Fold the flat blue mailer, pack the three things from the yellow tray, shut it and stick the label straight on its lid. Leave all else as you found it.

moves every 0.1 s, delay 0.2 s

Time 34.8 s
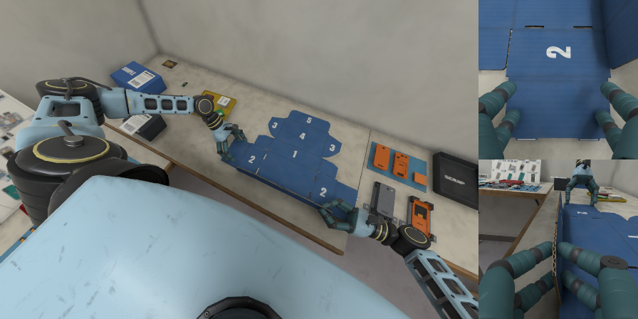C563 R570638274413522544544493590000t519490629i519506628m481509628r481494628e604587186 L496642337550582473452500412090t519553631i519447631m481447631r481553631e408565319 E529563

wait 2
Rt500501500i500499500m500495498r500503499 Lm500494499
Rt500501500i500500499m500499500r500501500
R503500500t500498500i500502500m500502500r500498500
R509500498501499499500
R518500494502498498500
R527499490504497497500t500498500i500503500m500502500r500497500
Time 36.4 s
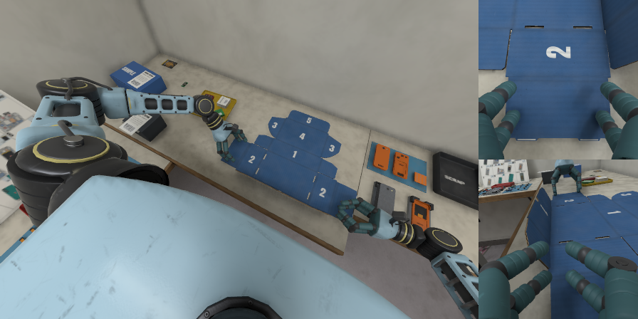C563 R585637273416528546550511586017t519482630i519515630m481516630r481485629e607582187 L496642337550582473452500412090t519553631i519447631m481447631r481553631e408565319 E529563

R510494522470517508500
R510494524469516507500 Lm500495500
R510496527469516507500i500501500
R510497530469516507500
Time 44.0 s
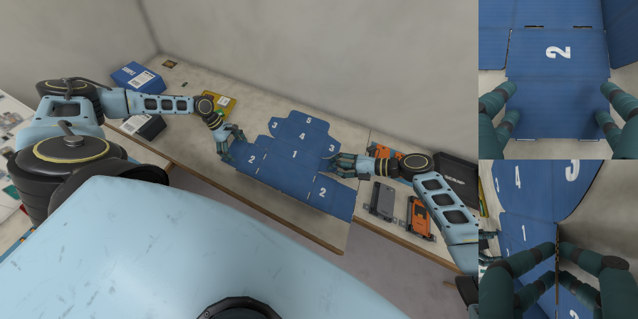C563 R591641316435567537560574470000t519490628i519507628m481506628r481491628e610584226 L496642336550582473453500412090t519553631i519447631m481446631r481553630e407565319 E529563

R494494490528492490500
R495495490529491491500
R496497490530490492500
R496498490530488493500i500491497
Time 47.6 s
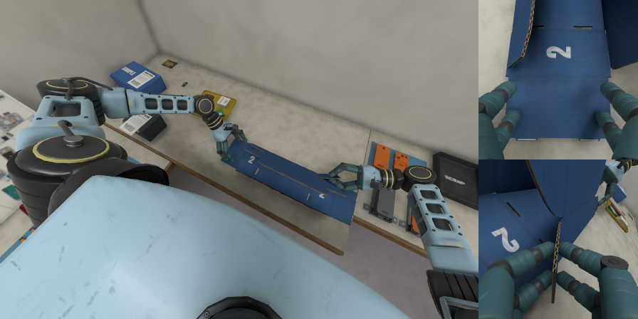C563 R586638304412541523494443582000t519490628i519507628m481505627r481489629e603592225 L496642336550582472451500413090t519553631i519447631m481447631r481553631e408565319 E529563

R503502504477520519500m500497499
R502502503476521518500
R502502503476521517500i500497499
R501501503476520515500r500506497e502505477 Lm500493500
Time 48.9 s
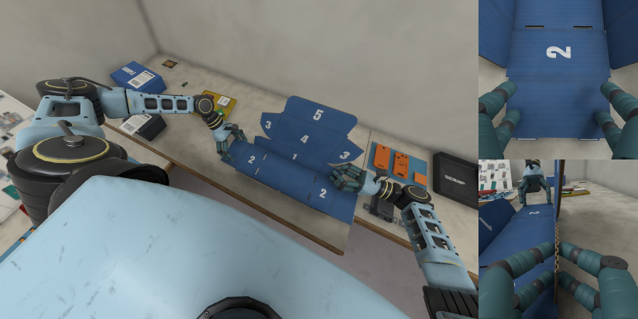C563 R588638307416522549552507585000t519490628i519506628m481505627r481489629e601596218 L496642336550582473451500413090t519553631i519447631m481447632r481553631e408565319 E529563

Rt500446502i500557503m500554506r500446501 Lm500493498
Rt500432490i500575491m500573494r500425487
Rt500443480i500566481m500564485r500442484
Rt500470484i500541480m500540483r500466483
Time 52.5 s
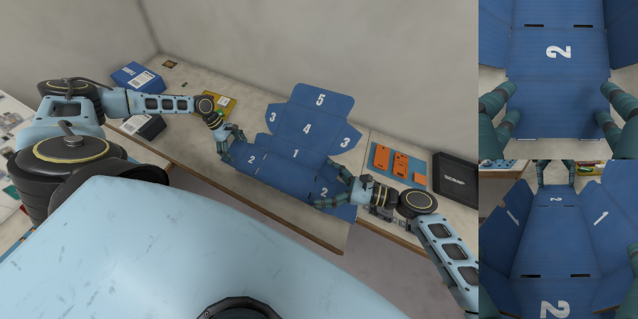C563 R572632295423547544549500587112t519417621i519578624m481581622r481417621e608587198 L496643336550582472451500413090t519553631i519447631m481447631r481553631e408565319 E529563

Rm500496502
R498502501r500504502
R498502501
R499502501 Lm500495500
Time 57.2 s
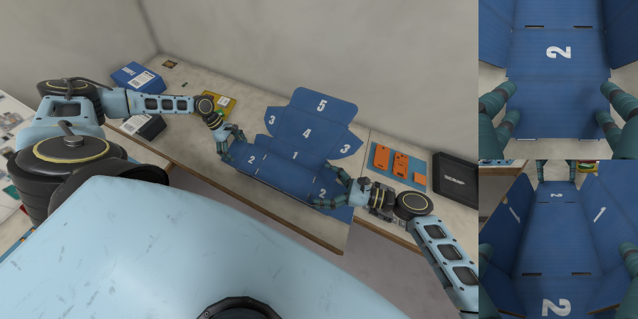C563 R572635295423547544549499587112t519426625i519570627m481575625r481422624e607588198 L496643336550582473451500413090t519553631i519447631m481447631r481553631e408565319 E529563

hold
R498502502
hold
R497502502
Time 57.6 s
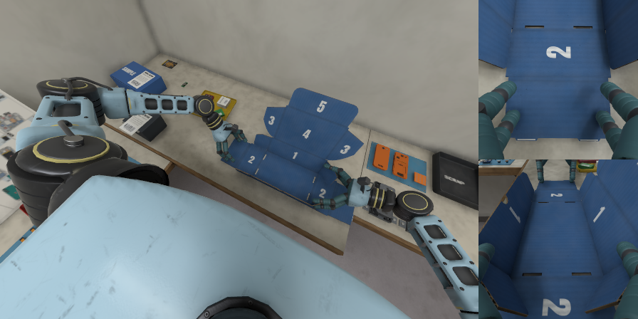C563 R572635295423547544549500587112t519426625i519569628m481574625r481423624e607588198 L496643336550582473451500413090t519553631i519447631m481447631r481553631e408565319 E529563

R497502501
Lr500500502
R497502502
R497502502
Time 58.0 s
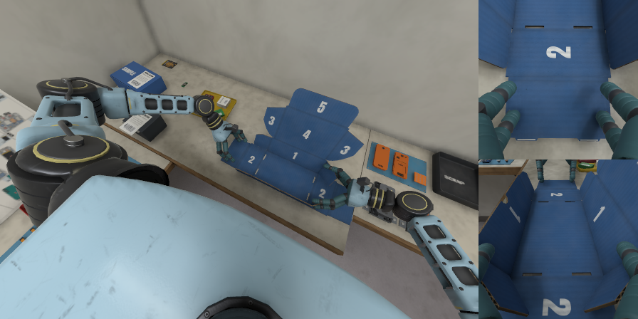C563 R572635294423547544549499587112t519426625i519569628m481574625r481423624e607588198 L496643336550582473451500413090t519553631i519447631m481447631r481553631e408565319 E529563

R497502502 Lm500496500
R497502501
hold
R497503501
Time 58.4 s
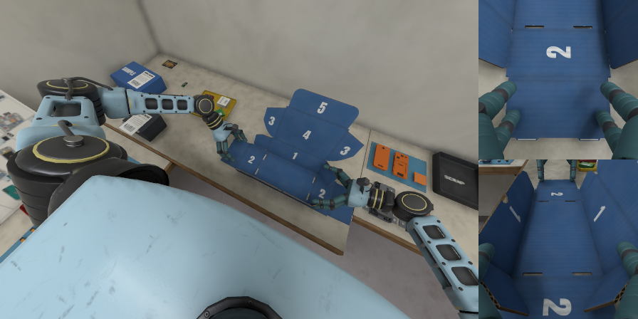C563 R572636294423547543549499587112t519426625i519569628m481574625r481424624e607588198 L496642337549582472451500413090t519553631i519447631m481447631r481553632e408565319 E529563

hold
Lr500499500
R497503502
hold
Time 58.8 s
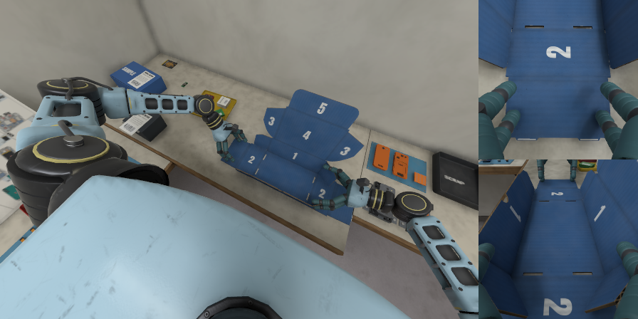C563 R572636294423547543549499587112t519426625i519569628m481574625r481423624e607588198 L496642337549582472451500413090t519553631i519447631m481447631r481553632e408565319 E529563

R497504502
hold
Lr500500501
hold
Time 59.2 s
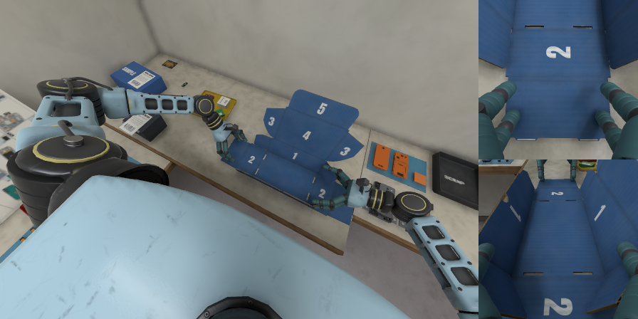C563 R572636294423547543549499587112t519426625i519569628m481574625r481423624e607589198 L496643337550582473451500413090t519553631i519447631m481447631r481553631e408565319 E529563

hold
hold
Lm500497500
R497503501
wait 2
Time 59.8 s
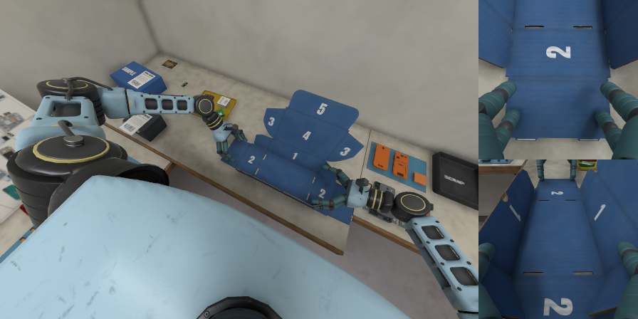C563 R572636294423547544549500587112t519426625i519569628m481575625r481423624e607589198 L496643337550582473451500413090t519553631i519447631m481447631r481553631e408565319 E529563

hold
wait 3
R497502501
hold
hold
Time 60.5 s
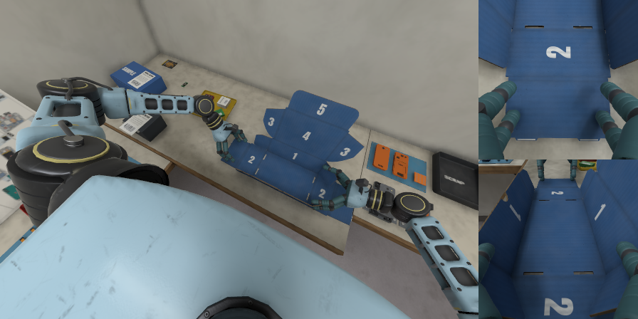C563 R572636294423547544549499587112t519427625i519569628m481575625r481423624e607589198 L496643337550582473451500413090t519553631i519447631m481447631r481553631e408565319 E529563

Lm500497500
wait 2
R501498500t500499500m500494503
R504494498t500498500i500503499m500497502r500504502
R506490497i500506497m500500501r500501501
R507489497t500500501i500504499m500503499r500498499
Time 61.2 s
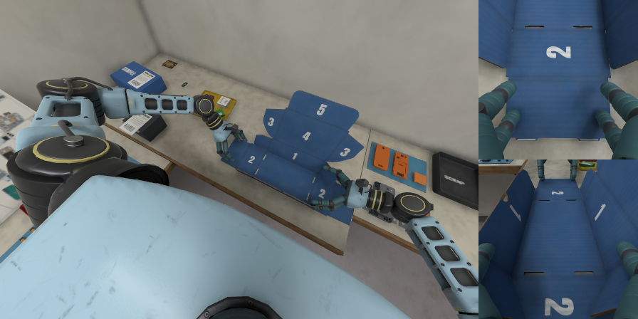C563 R572636294423547544549499587112t519427625i519569628m481575625r481423624e607588197 L496642337550582473451500413090t519553631i519447631m481447631r481553631e408565319 E529563

R505489498i500484505m500495502r500505502
R502490500t500507503i500473508m500485506r500515506
R497492503t500513504i500464507m500476508r500524509
R493494506t500508503i500480504m500484506r500515506
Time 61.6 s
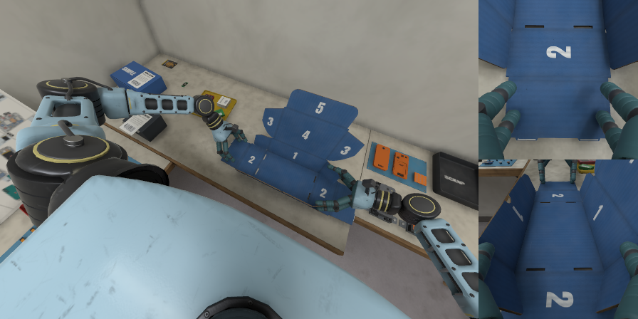C563 R574633292423547544549500587112t519426627i519570628m481577625r481423624e608586196 L496642336550582473451500413090t519553631i519447631m481447631r481553631e408565319 E529563

R490496508t499513505i500484498m500482507r500518507
R490497509t499506503i500496497m500491504r500510504
R491499507i500500497m500495502r500507503
Rt500489496i500530497m500509497r500493498
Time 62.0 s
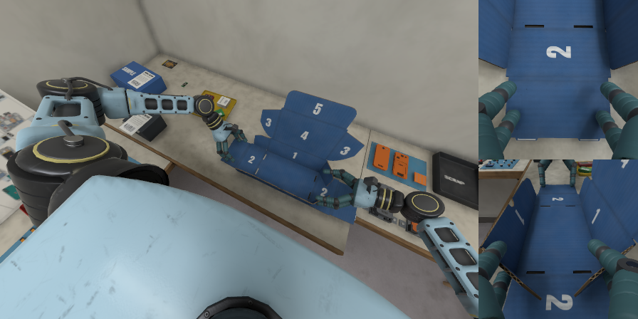C563 R573630293423547543549500587084t519439631i519539635m481560632r481438631e608586196 L496642337550582473451500413090t519553631i519447631m481447631r481553631e408565319 E529563

R496500503t500488496i500531497m500511496r500492497
Rt500489496i500527496m500510496r500492497
Rm500505498r500495498
Ri500508497m500503499r500496498 Lm500497499
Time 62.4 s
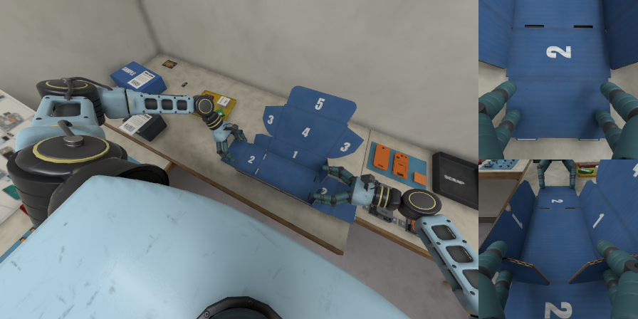C563 R571630295423547544549499587096t519437631i519549633m481562632r481437632e608586197 L496643337550582473452500413090t519553631i519447631m481447631r481553631e408565319 E529563

Rt500498499
Rr500497499
Ri500502499 Lr500499502
Lm500497500
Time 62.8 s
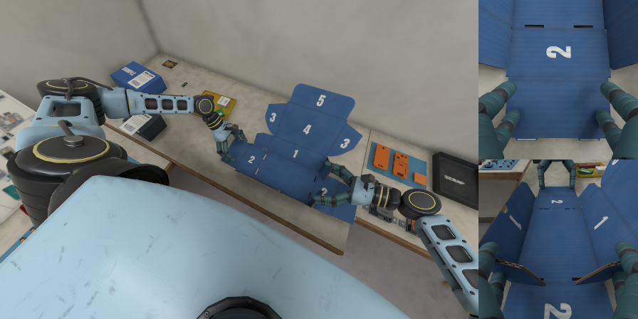C563 R571630295423547544549499587112t519430628i519569629m481571628r481431629e608586197 L496643336550582473451500413090t519553631i519447631m481447631r481553631e408565319 E529563

hold
Lr500499501
R498503502m500499500 Lm500497501
R498507502499499500500i500501500m500500499
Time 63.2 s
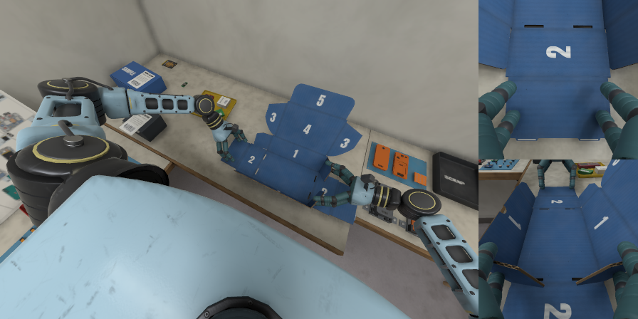C563 R571630295423547544549499587112t519428628i519571628m481572628r481429628e608586197 L496642336549582472451500413090t519553631i519447631m481447630r481553632e408565319 E529563

R498510503m500499500
R498512503
R498510503500499500500i500499501m500501500r500502501
R499507503t500504502i500493503m500495502r500507503 Lr500499500
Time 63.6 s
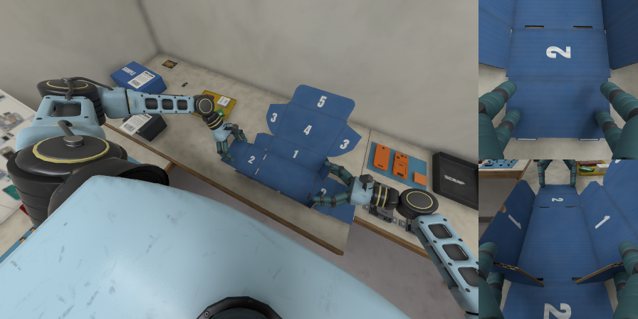C563 R571631295423547543549500587112t519428628i519572628m481572627r481428628e608587198 L496642337550582472451500413090t519553631i519447631m481447631r481553632e408565319 E529563

Rt500506503i500489504m500492504r500511504
Ri500490504r500509504
R497504502t499502501i500495502m500495502r500506502
Rt499499499i500500501m500497502r500502501 Lm500498500
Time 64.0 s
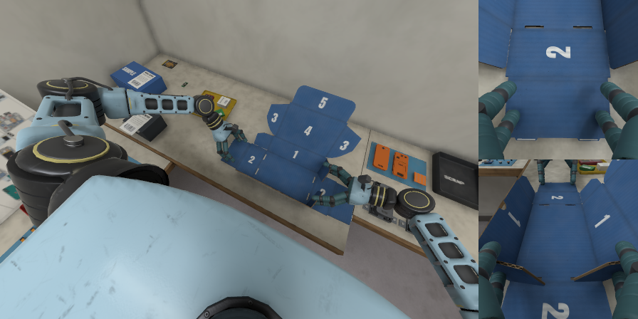C563 R572633295423547543548499588112t519432630i519567630m481570628r481431629e607588199 L496643337550582473452500413090t519553631i519447631m481446631r481553631e408565320 E529563

Rt500498499i500502499m500498501r500501500
Rt500498499i500502499m500499501r500501500
R498504502r500501500
R498505502t500502501i500499501m500497502r500502501
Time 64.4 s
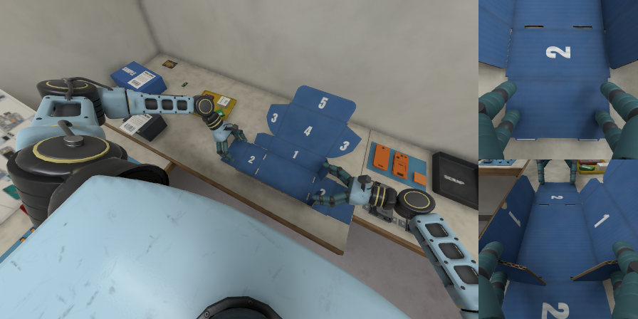C563 R572633295423547543548498588112t519433630i519567631m481569629r481432629e607588199 L496643337550582473452500413090t519553631i519447631m481446631r481553631e408565319 E529563

R498505502499500501500r500501501 Lm500499500
R498505501t500504502i500497502m500495503 Lr500500501
Ri500495501m500494502r500502502
R497506501t499506501i500494501m500493502r500509502 Lm500499500
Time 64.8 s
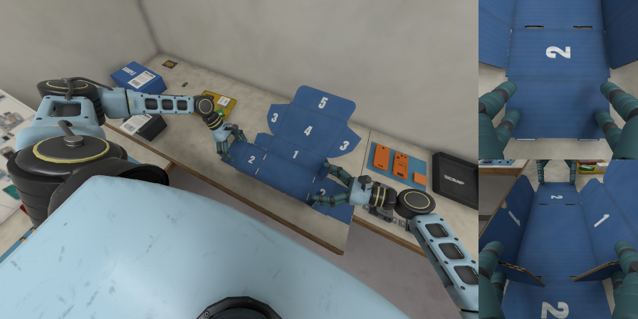C563 R572633295423547543548498587112t519433630i519569630m481570629r481431629e607588199 L496643337550582473452500413090t519553631i519447631m481446631r481553631e408565320 E529563

R497506501498500501500r500504502
R497506501t499504500i500493501m500489502r500510501
R497507500t500504500i500493501m500490502r500508501
Rt500504500
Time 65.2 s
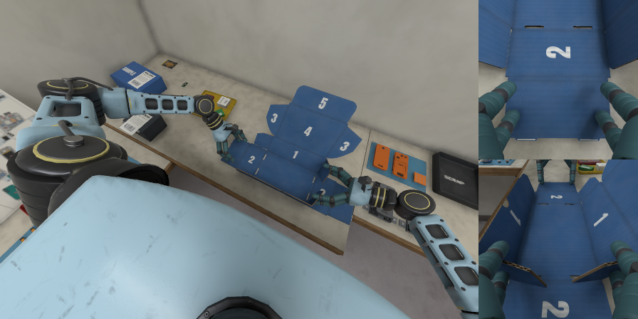C563 R572633295423547544549498587109t519439632i519564630m481568629r481434630e607588198 L496643337550582473451500413090t519553631i519447631m481447631r481553631e408565320 E529563

R497507500t500504499i500495500m500491501r500508501
Rt499503499i500495500r500508501
R497507501t499504500i500495500m500491502r500508501
R497507501t500505500i500495500m500490502r500509501 Lm500500501
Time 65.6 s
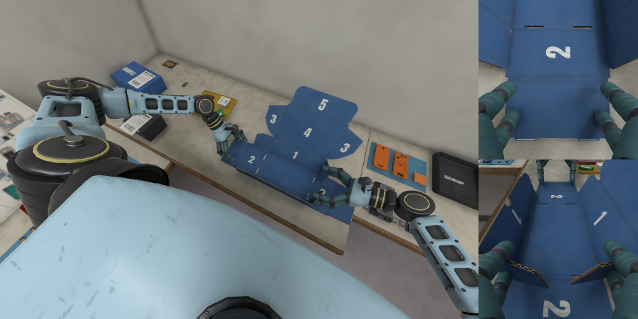C563 R572634295424547544549498587096t519444631i519557631m481565629r481437630e607588198 L496643337550582472451500413090t519553631i519447631m481446631r481553631e408565320 E529563

R496507501t500504500i500496500m500490502r500509501
R496507500t500504500i500495500m500485502r500509502 Lr500501502
Rm500485502r500509502
R497507501t499504500i500497500m500484502r500514502
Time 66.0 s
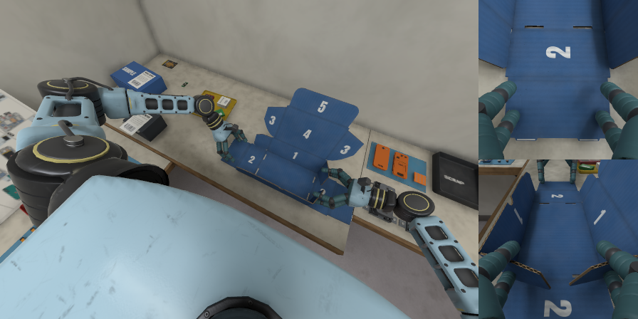C563 R572634294424547544549498587080t519452631i519548631m481561629r481442630e607588198 L496643337550582473451500413090t519553631i519447631m481446631r481553631e408565320 E529563

R496507501i500496500m500491502r500509502
R496508501t499509500i500487499m500481503r500519502
Rt500515498i500478497m500470501r500530500 Lr500501500
R496507501t500518497i500476495m500465499r500535498
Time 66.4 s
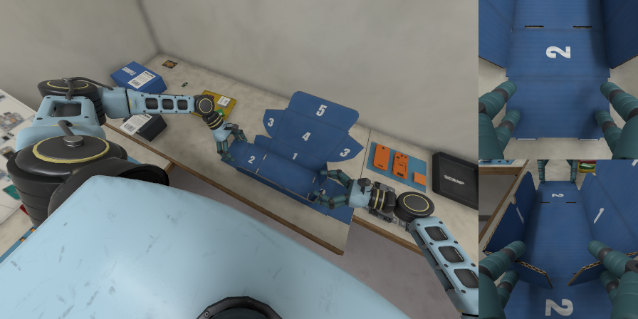C563 R572634294423547544549499587064t519458631i519538631m481556630r481446630e607588197 L496642337549582472451500413090t519553631i519447631m481447631r481553632e408565320 E529563

R495506502t500514497m500465496r500535495
R496505503t499506499i500495499m500479496r500529496
Rt499498501i500506502m500493498r500521498 Lr500501500
R497505504t499493502i500509503m500501501r500516499 Lm500501500
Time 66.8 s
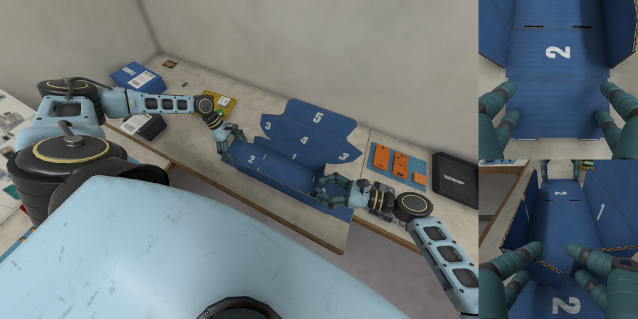C563 R572636293423548542548501588019t519479628i519514627m481524629r481461630e607588198 L496642337550582473452500412090t519553631i519447631m481446631r481553632e408565320 E529563

Rt499492502i500510503m500506502r500514500
R497505503t499491502i500510502m500510502r500510500 Lr500501500
Rt499490502i500510502m500513503r500507501 Lr500501500
Rt499489502i500508501m500514503 Lm500502500
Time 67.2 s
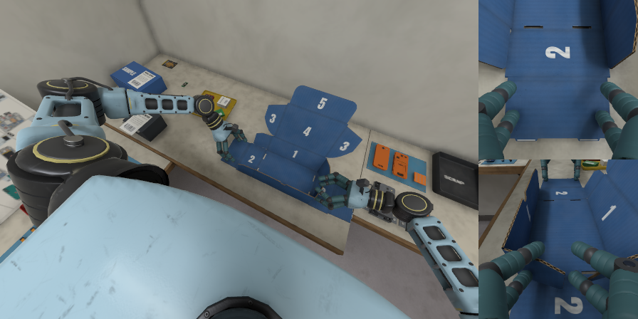C563 R571636293423548542548501588029t519478629i519523630m481519628r481461630e607588198 L496643337550582473452500412090t519553631i519447631m481446631r481553631e408565320 E529563

R496506503t499488502m500516503r500509501 Lm500502501
Rt499488502m500518503r500511501
Rt499487502m500520503r500513500
Rt498487501m500521502r500514500
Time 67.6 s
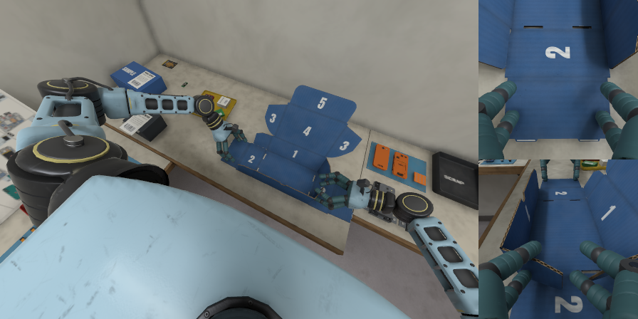C563 R572635293423548542548501588041t519474630i519531631m481521629r481460631e607588197 L496643337550582473452500412090t519553631i519447631m481446630r481553631e408565320 E529563

Rt498487501m500523502r500516499 Lr500502501
Rt498487501m500524502r500517499 Lm500503501
Rm500525502r500519499
Rt497489500m500526501r500520499 Lm500504502
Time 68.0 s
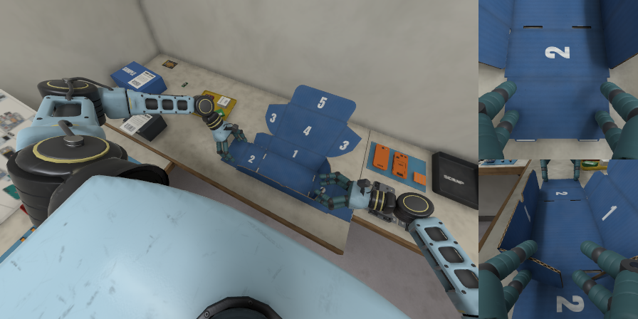C563 R572635293423548542548501588046t520470631i519532631m481524630r481460631e607588198 L496643337550582473452500412090t519553631i519447631m481446631r481552631e408565320 E529563

Rm500527501r500520498
Rm500527500r500520498
Rm500527500r500520498 Lm500505501
Rm500527499r500519498 Lr500504500
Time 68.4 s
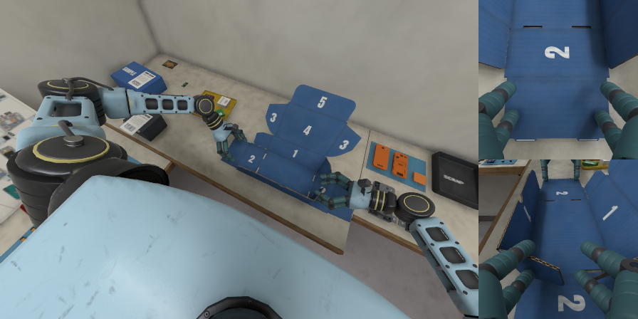C563 R572635293423548542548502588048t520467631i519532631m481528631r481464631e608587198 L496643337550582473452500412090t519553631i519447631m481445631r481552631e408565320 E529563

Rt496491500r500519498 Lm500506501
R498508506t496488499i500502500m500528498r500517499
R501504505m500528498
R505502503t495485499i500505500m500529497r500513500 Lm500506501
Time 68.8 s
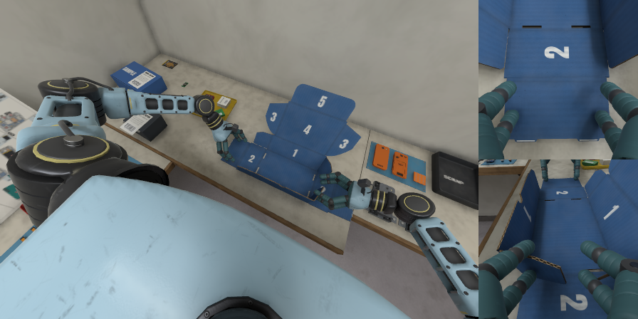C563 R572635292423548542549502587048t520467631i519532631m481532631r481466631e608587198 L496643337550582473452500412090t519553631i519447631m481445631r481552631e409565320 E529563

R507501502t495487499m500512499r500513499
R508500500t496485498i500507500m500491501r500511499
R509499500i500505500m500484502r500511499e502497499 Lr500502501
R510499500503499500500t497486498i500507500m500489501r500509500e502497500 Lm500504502
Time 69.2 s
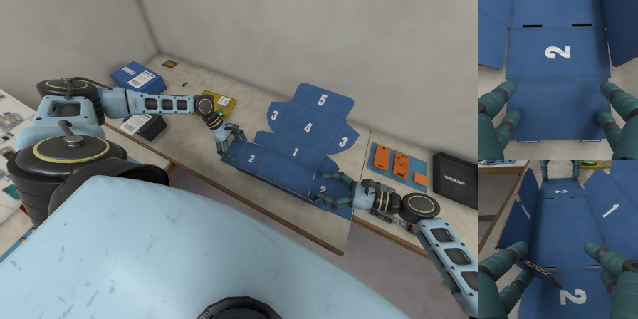C563 R574634291423548541548502588061t518459631i519536631m481557629r481462632e608587196 L496642337550582473452500412090t519553631i519447631m481448631r481554631e408565319 E529563

R512499500r500509500 Lr500501501
R511499500t498490498i500506500m500501500r500502500
R511499499t499492499r500502500 Lr500498501
R511499499501499500500t499492499i500506500m500505500r500498500 Lr500498501
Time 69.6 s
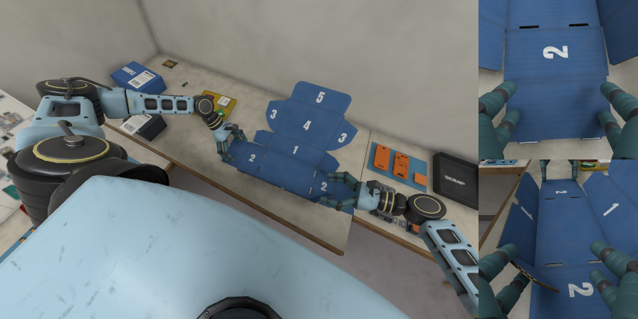C563 R577633291423547542548501588077t516449630i519542631m481545631r481461632e609585196 L496642337550582473453500412090t519553631i519447631m481447631r481556631e408565319 E529563

R511500498t500495500i500505500r500497500 Lr500497501
R509500499t501496500i500507500m500507500r500490500 Lr500496501
R507500499500499500500t501499501m500505500r500489499
R507500499t502503502i500506500m500506500r500488499 Lr500495501
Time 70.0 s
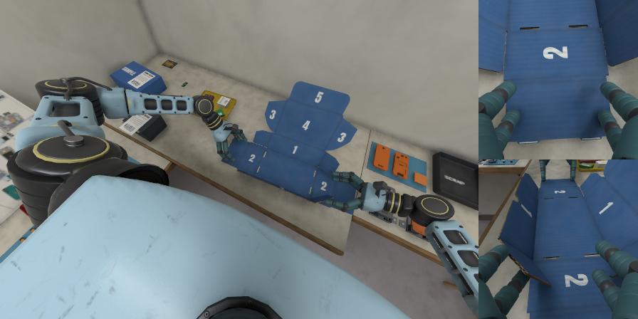C563 R580633290422547542548500588092t515440629i519548631m481548631r481459632e609585196 L496642337550582474453500412090t519553631i519447631m481447631r481556631e408565319 E529563

R507500499t502505502
R507500499t502503501i500506500m500505500r500493499 Lm500506502r500494501
R506500499i500504500m500504500
R505501500t501497500i500505500m500505500r500495500 Lr500493501
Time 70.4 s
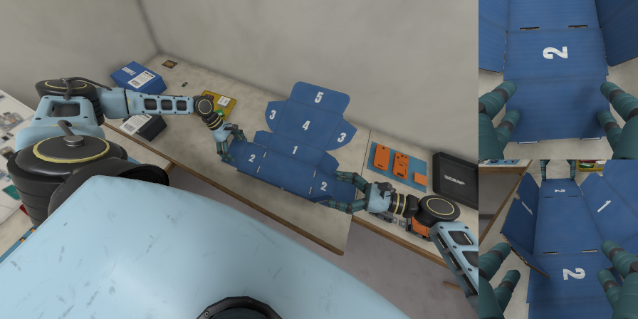C563 R583633289422547542547500588097t518442631i519555631m481555631r481445631e609585196 L496642337550582474453500412090t519553631i519447631m481446631r481556631e408565319 E529563

R503501500
Rt500495500i500505500m500505500r500494500 Lm500507501r500492501
Rm500504500
R500501502
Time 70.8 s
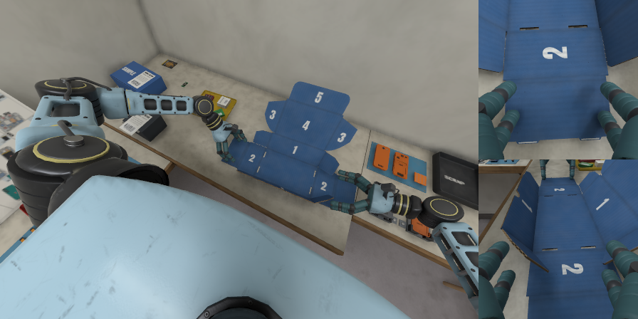C563 R585633289422547542547500588104t519440631i519560631m481560631r481440631e609584196 L496643337551582474453501412090t519553631i519447631m481446631r481555631e407565319 E529563

Lm500508502r500491502
Rt500497500i500503500m500503500r500497500
Lr500490502
hold
Lm500509502r500489502
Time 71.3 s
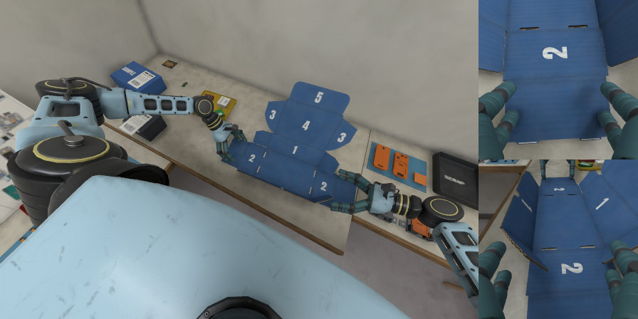C563 R585633289422547542547500588111t519436631i519564631m481564631r481436631e609584196 L496643336551582474453501412090t519553631i519447631m481446631r481555630e407565319 E529563

R499501502t500498499i500503499m500503499r500498499
Lr500488503
R498501502t500495497i500505497m500505497r500495497
R498501502 Lm500510502r500487503
R498501502t500495497i500506496m500506496r500494496
R498501503i500504497 Lr500486502
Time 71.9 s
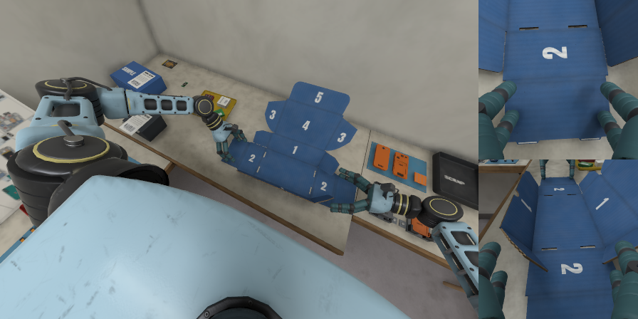C563 R585633289422547542547500588112t519430629i519570630m481570629r481430629e609585196 L496643336550582474453500412090t519553631i519447631m481446631r481555631e407565319 E529563

R498501503t500494497i500506496m500506496r500494496
R498501503t500496497 Lm500511502
R498502503t500494496i500506496m500506496r500494496 Lr500485502
R498502503
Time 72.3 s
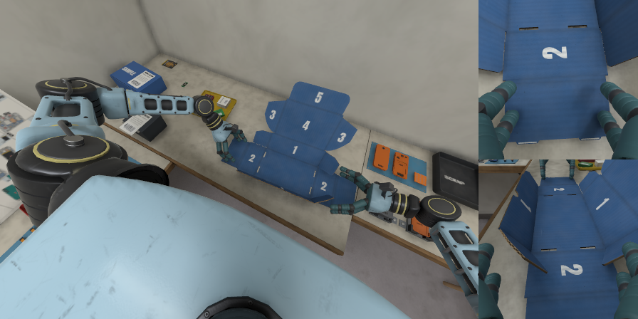C563 R585633290422547542547500588112t519424626i519576626m481576625r481424625e609585197 L496643336550582473453500412090t519553631i519447631m481446631r481555631e408565319 E529563

Rt500494496i500507496m500507496r500493496 Lr500484502
R498501502m500505497r500495497 Lm500512503
R498501502
R498501502 Lr500483502
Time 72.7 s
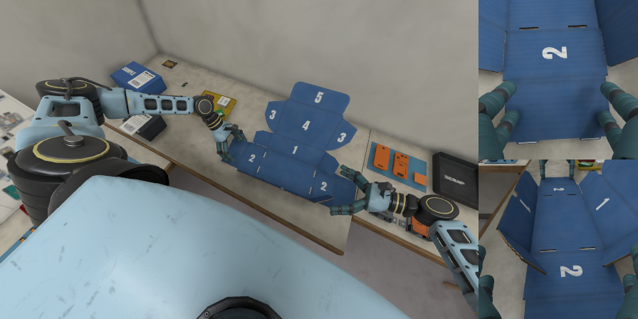C563 R584634290422547542547500588112t519418621i519582622m481582621r481418621e609585197 L496643336550582473453500412090t519553631i519447631m481446631r481555631e408565319 E529563

Lm500513502
Ri500500499 Lr500483502
Lm500514502
Lr500482502
R499500502t500497498i500503498m500503498r500497498
R499501508500499500500 Lm500515502
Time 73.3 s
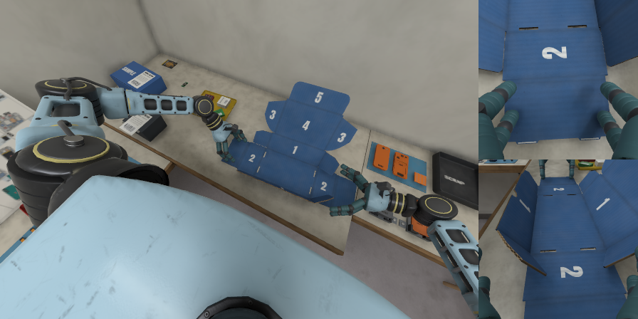C563 R584634290422547542547500588112t519416620i519584620m481584620r481416620e609586197 L496643336550582474453500412090t519553631i519447631m481445631r481555631e408565319 E529563

R498501514500497500500t500495497i500505497m500505497r500495497 Lr500481502
R496502520499496500500
R494501523499495500500i500502499m500502499r500498499 Lm500516502
R490501521 Lr500480502
R486500517500498499500t500501501i500499501
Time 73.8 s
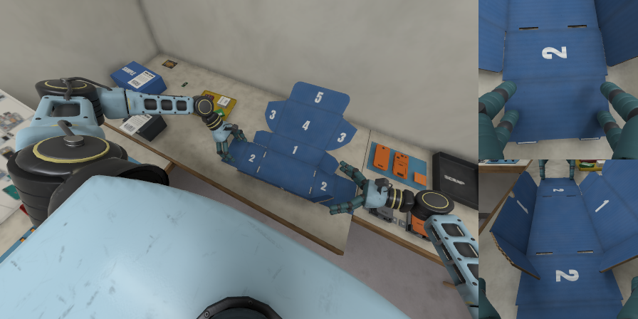C563 R583634294421547540545500590112t519412617i519588617m481589617r481411617e608588201 L496643336550582474453500412090t519553631i519447631m481445631r481555631e408565319 E529563

R483500512t500503503i500495504m500496503r500504503 Lm500516502r500479502
R483500509t500506505i500491507m500492506r500509506 Lm500517502
R488499507500500500500t500510506i500484509m500485509r500515509
R493498505t500509505i500486508m500486508r500514508 Lr500478502
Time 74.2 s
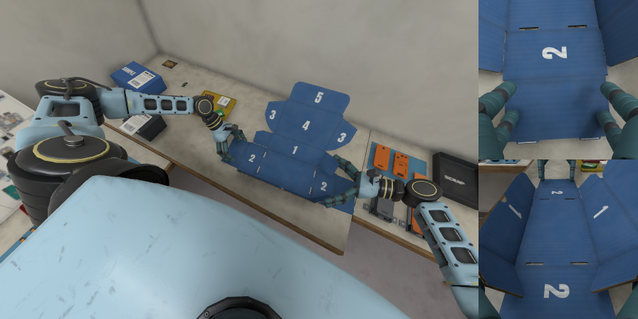C563 R579634299420547537541500591112t519412618i519588618m481589618r481411618e607590207 L496643336550582474453500412090t519553631i519447631m481446631r481555631e408565319 E529563

Rt500508504i500485506m500486507r500514507
R499498501t500503502i500493503m500492504r500508504 Lm500518502
R499498501t500501500i500499500m500497501r500503501
R499497501i500505498m500501499r500498499 Lr500477502
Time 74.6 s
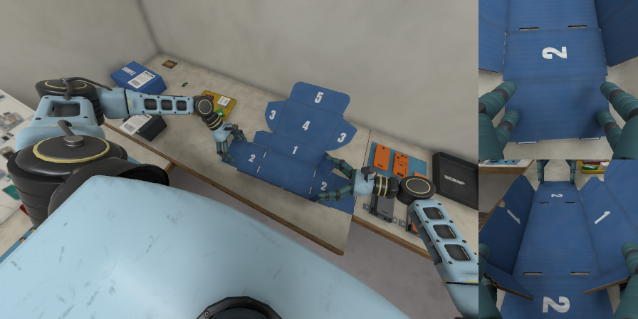C563 R576634301420547537541500591112t519423625i519572627m481575626r481425626e606591208 L496643336550582474453500412090t519553631i519447631m481446631r481555631e408565319 E529563

Ri500507497m500503498r500496498
R499498502i500503499m500501500r500499500 Lm500519501
R498498502t500504502i500494502m500493503r500506503 Lr500476502
R498498502t500506503i500491504m500491504r500509504
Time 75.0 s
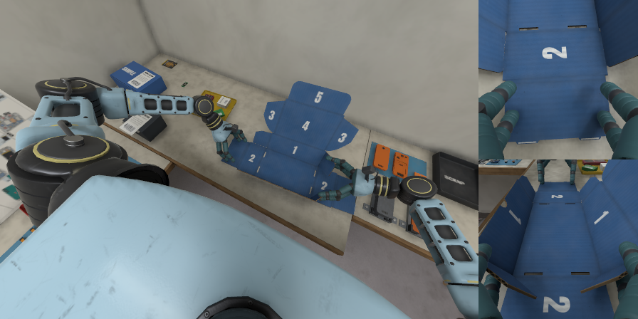C563 R576633301420547537542500591112t519424625i519572627m481574626r481426626e607590208 L496643336550582473453500412090t519553631i519447631m481446631r481555631e408565319 E529563

R497498502m500491504
R497498502i500495502r500507503 Lm500520502r500475502
R497499502t500504502i500494503m500491504r500509504
R496499502t500505503i500493503m500489504r500510504
